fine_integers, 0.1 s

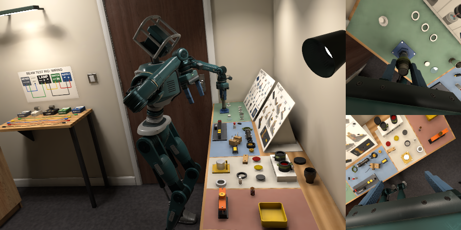R 355 -308 362, 28 -4 -96, -14 -99 0, 110. L 319 459 113, -1 1 -100, 65 -76 -1, 38. Base. Camera 726 -1465 723, -38 86 -34, 93 35 -14
35469,-30829,36241,30802,-2133,4436,11000,31918,45885,11335,-29354,-10907,70,3842,0,0,0

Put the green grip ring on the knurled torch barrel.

35480,-30820,36240,30801,-2133,4433,11000,31911,45900,8735,-29480,-10951,53,3304,-9,-10,-1
